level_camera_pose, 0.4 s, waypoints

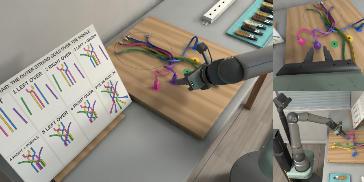R 162 710 687, -47 70 53, 74 -1 67, 34. Camera 751, 0 75 66, 100 0 0
R540677422453570553574499567034

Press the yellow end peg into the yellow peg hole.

R551674423475591532566492574034
